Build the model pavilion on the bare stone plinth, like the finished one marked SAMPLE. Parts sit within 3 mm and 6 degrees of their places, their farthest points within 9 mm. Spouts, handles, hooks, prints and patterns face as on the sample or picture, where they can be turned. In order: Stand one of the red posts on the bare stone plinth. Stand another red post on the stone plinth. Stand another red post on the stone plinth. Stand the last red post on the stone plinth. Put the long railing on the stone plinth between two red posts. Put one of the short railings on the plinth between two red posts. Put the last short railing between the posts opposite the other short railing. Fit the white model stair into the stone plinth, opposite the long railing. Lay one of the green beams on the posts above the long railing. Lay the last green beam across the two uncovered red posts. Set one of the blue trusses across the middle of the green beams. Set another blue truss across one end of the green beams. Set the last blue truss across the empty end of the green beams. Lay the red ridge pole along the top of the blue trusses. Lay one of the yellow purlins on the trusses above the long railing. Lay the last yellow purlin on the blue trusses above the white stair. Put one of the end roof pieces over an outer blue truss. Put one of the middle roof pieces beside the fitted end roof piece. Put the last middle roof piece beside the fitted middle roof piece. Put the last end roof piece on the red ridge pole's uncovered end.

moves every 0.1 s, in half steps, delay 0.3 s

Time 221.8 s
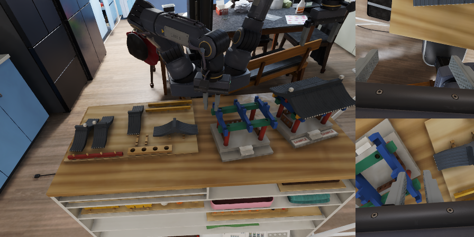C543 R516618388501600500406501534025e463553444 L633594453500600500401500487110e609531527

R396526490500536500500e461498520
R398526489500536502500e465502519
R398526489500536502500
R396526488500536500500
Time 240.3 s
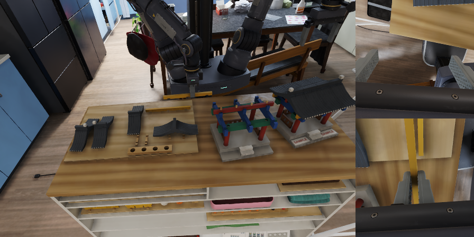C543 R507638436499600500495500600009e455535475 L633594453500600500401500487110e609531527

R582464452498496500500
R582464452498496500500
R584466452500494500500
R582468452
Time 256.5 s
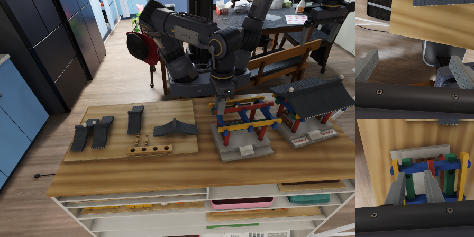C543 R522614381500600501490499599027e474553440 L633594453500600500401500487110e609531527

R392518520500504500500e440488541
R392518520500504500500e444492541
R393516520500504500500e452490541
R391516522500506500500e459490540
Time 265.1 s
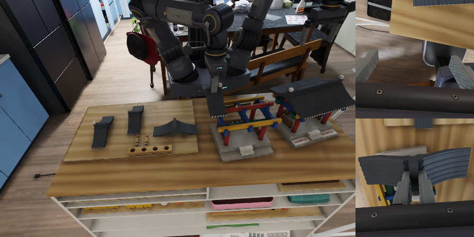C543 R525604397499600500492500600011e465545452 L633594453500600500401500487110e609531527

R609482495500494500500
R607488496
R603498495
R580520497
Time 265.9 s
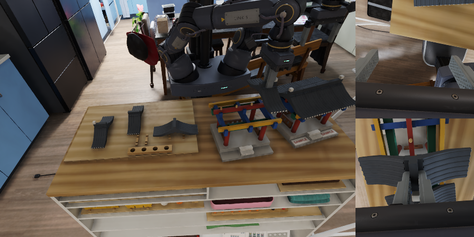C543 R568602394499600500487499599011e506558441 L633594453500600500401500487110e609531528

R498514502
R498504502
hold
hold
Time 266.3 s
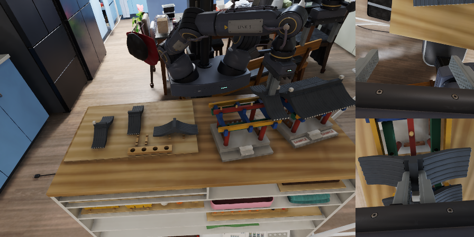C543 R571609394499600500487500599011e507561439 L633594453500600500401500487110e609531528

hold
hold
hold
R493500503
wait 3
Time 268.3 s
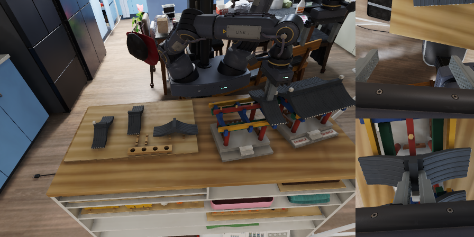C543 R570615394499600500487500599011e506562438 L633594453500600500401500487110e609531528

R498500502500500500510
R498500502500500500509
hold
hold
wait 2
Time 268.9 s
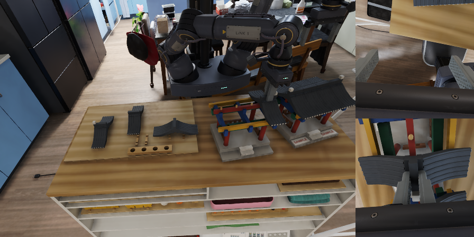C543 R570615394500600500487500599011e505562438 L633594453500600500401500487110e609531527

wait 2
R496484501
R496468501
R495442503
R491428504498500500508
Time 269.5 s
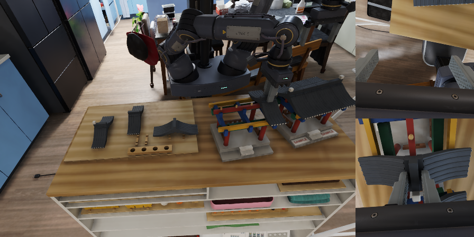C543 R570615394500600500487500599020e505562438 L633594453500600500401500487110e609531527

R472440506498498500500
R449470508500494500500
R429502507500484500500
R422522510500474500500e411480495
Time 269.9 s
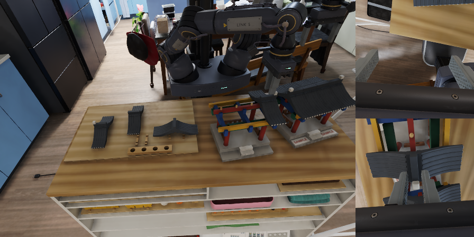C543 R570605394500600500487500599020e507559440 L633594453500600500401500487110e609531528

R424530511500466500500
R430528510502464500500
R437524509502464500500
R437526509500464500500
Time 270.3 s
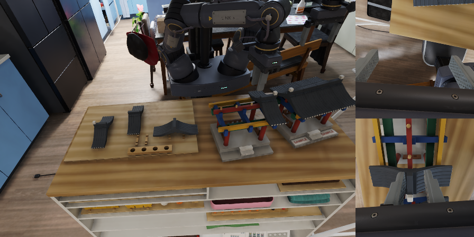C543 R557604396500600499477501597028e493554441 L633594453500600500401500487110e609531527

R435526509500464500500
R435524509500464500500
R435526509500464500500
R437526509500464500500e445502509
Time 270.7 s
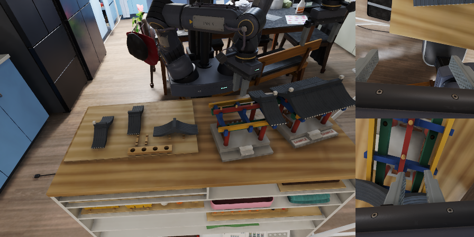C543 R543610397500600500452500587028e479551442 L633594453500600500401500487110e609531527

R439524508500464500500
R437524507500464500500
R437524509502464500500
R437526509502464500500
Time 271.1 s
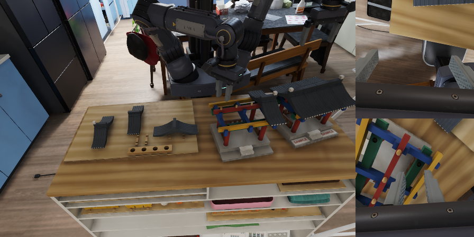C543 R530615399500600499430500571028e466550445 L633594453500600500401500487110e609531527

R437526509500464500500
R437526509500464500500e453504519
R437526509500464500500e455506519
R435526509500464500500e459506522
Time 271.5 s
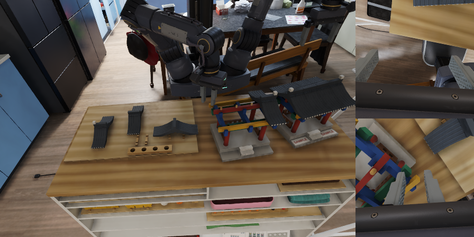C543 R516621400500600500413500550028e456550449 L633594453500600500401500487110e609531527

R437526509500464500500e461504522
R435526509500466502500e462504523
R429532509500470502500
R427536509500476500500
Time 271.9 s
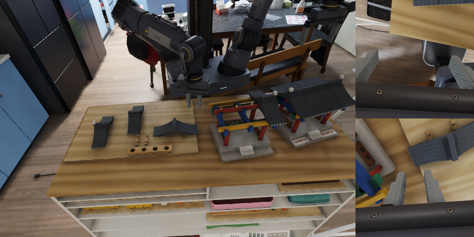C543 R501628402500600500402500522028e444551455 L633594453500600500401500487110e609531527

R441538508500486500500
R462536506
R483526505
R493516503500500500500
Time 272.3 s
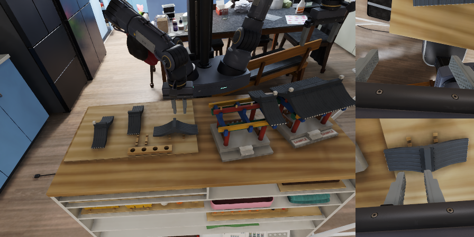C543 R487635404500600500400500502028e437552461 L633594453500600500401500487110e609531527

R500508502
hold
hold
hold
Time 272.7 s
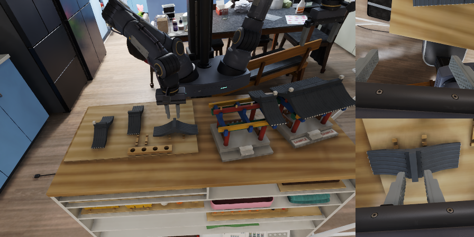C543 R483640404500600500400500501028e436553460 L633594453500600500401500487110e609531527

hold
hold
R502498502
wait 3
R500512500
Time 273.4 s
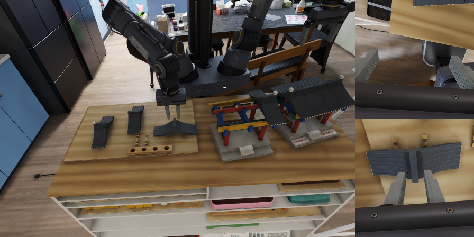C543 R483640404500600500400500501028e436553460 L633594453500600500401500487110e609531527

R500526500
R500538502
R500540502e492522480
R500532502
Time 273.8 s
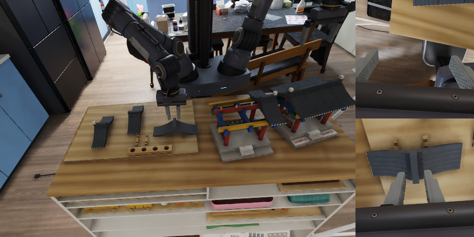C543 R484642404500600500400500501028e436553460 L633594453500600500401500487110e609531527

R500520502
R500508502
hold
hold
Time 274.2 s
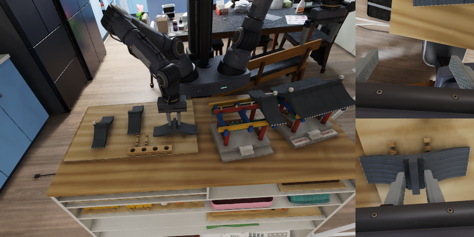C543 R484650404500600500400500501028e435557456 L633594453500600500401500487110e609531527

R500498502500500500472
hold
hold
hold
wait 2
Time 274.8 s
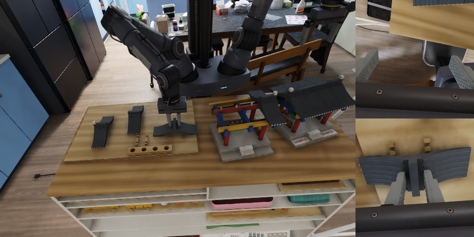C543 R484650404500600500400500501012e435557456 L633594453500600500401500487110e609531527

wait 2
R500484502
R500466502
R500436502
R500412500
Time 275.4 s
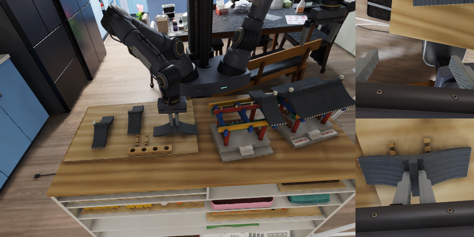C543 R483650404500600500400500501011e435557456 L633594453500600500401500487110e609531527

R502394502e509468537
R502392502
R504390501
R515390499
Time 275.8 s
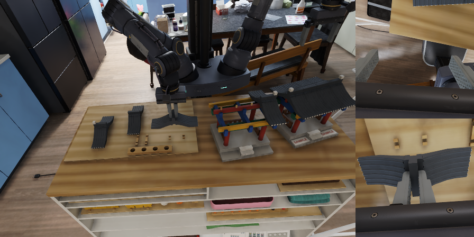C543 R484635404500600500400500501011e437552461 L633594453500600500401500487110e609531527

R538404496500506500500
R557426492500514500500
R563454491500524500500e528506463
R559476492500532500500
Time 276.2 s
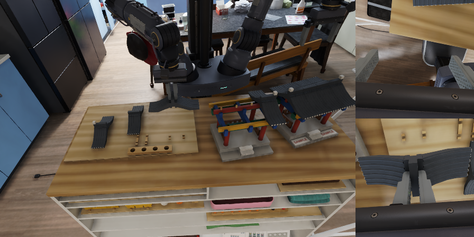C543 R486612404500600500400500501011e440545467 L633594453500600500401500487110e609531527

R552490495500536500500
R548494494498536500500
R550494494498538500500
R550492494498538500500
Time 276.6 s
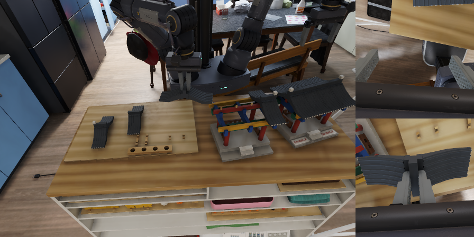C543 R499604401500600500402500520011e446546461 L633594453500600500401500487110e609531527

R550492494500538500500
R548494494500536498500
R548494494500536498500
R548492494498538500500
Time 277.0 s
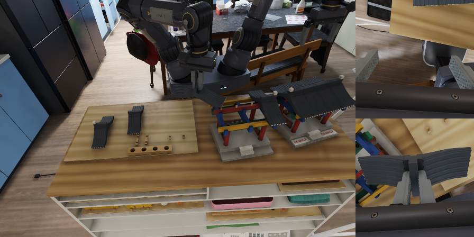C543 R511603400499600500413500550011e455546454 L633594453500600500401500487110e609531527

R548492494498536500500e536508475
R550492494500536500500
R548494494500538500500
R550494494500538500500
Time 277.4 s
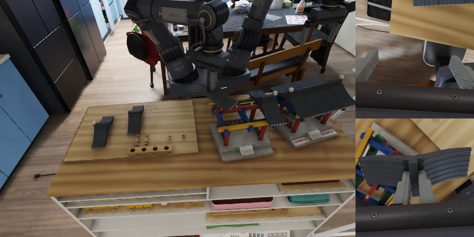C543 R520601398500600500428500569011e461546451 L633594453500600500401500487110e609531527

R548492496498536498500
R548492496498536498500
R548492494500538500500
R551494492500538500500
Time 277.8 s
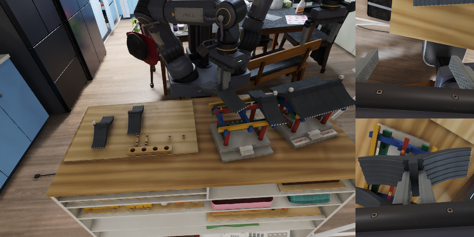C543 R531601396500600500449500586011e470548446 L633594453500600500401500487110e609531527

R557498492500536500500
R563504493500534500500
R561522492498520500500e556528479
R553538493498508500500
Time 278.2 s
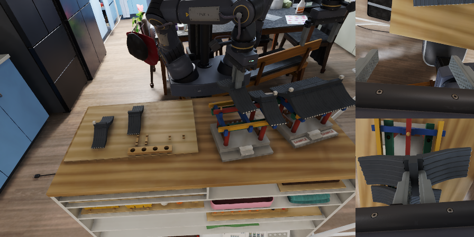C543 R542599394500600500475500597011e480550444 L633594453500600500401500487110e609531527

R529538496
R510530500
R500522502
R498514502
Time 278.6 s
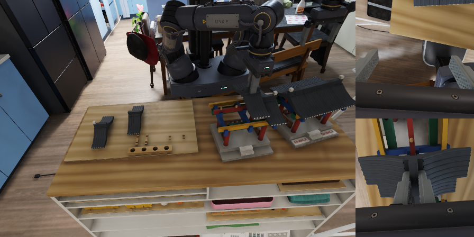C543 R555605392500600500488500599011e492555440 L633594453500600500401500487110e609531528

hold
hold
hold
hold
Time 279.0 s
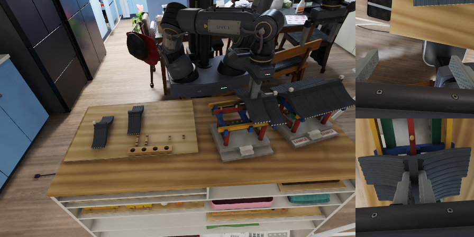C543 R555610392500600500488500599011e492556439 L633594453500600500401500487110e609531528

hold
R495498503
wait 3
R502504502
R503510503
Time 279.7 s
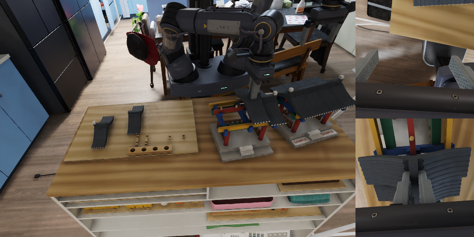C543 R555610392500600500488500599011e492556439 L633594453500600500401500487110e609531528

R503512503
R502508502
R500508502
R500506502
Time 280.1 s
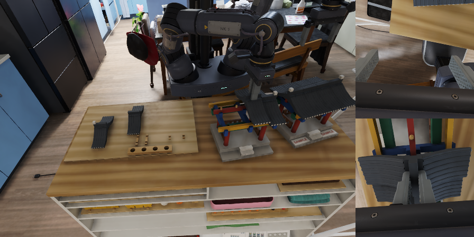C543 R556612392500600500488500599011e492556438 L633594453500600500401500487110e609531528

R498506502
R498506502
R498508502
R498508502
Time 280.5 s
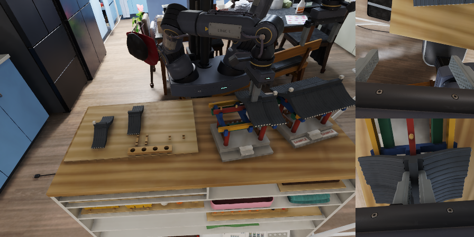C543 R556613392500600500488500599011e492557438 L633594453500600500401500487110e609531528

hold
hold
hold
hold
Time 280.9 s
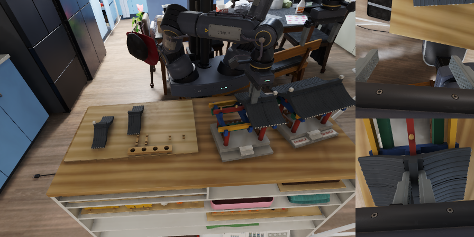C543 R556615392500600500488500599011e492557438 L633594453500600500401500487110e609531528

R498500502
R498502502
hold
hold
R498502502500500500510
R498502502500500500509
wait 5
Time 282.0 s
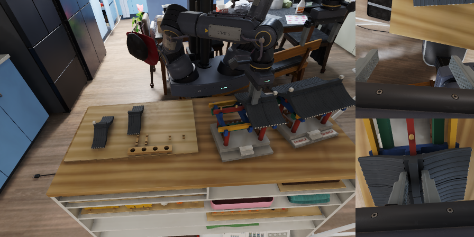C543 R556615392500600500488500599021e492557438 L633594453500600500401500487110e609531527

hold
R497486503
R497474503
R498466502
R493466503500500500508
R473470511
R448478516e448478512
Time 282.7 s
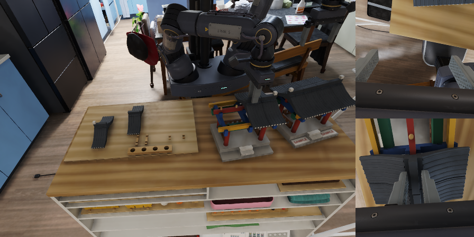C543 R556613392500600500488500599020e492557438 L633594453500600500401500487110e609531527

R422498522e421474516
R402514528
R395524531500502500500
R398528529500504500500
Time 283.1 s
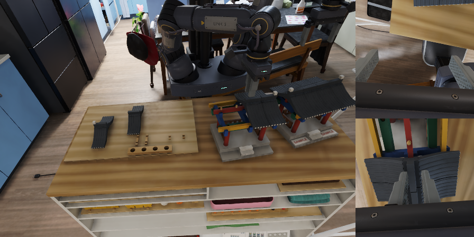C543 R551607394500600500488500599024e488553441 L633594453500600500401500487110e609531527

R400530530
R398528529500502500500e427482548
R398528529500504500500
R398530529
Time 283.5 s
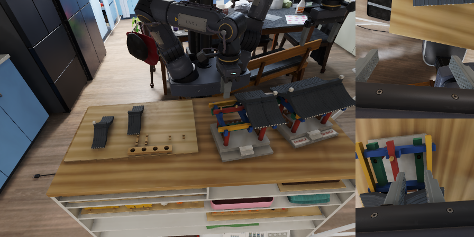C543 R530612400500600499489501599028e469546448 L633594453500600500401500487110e609531527

R397530531502504500500
R399528532
R398528529500504500500
R398528529
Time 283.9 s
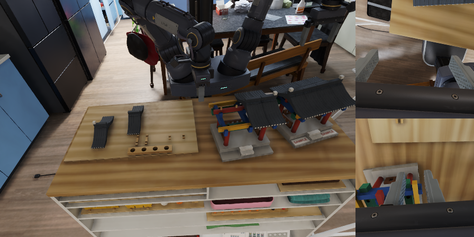C543 R508619406500600499491501600028e454542461 L633594453500600500401500487110e609531527

R398530529500502500500
R395530531502504500500
R397530531
R400528530500504500500
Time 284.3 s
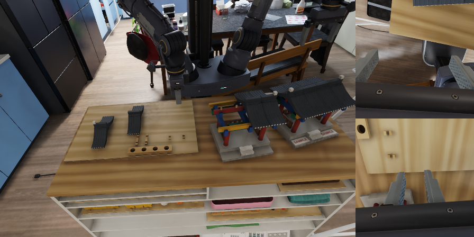C543 R484626413500600500494501600028e447537477 L633594453500600500401500487110e609531527

R397530531
R398528529500504502500
R404528529500504502500
R409526526e489502514
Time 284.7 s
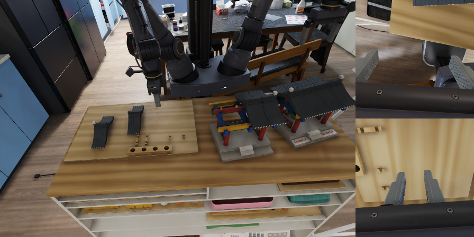C543 R465632418501600500496500600028e446535484 L633594453500600500401500487110e609531527

R428520522
R445514517
R469508512
R480504508
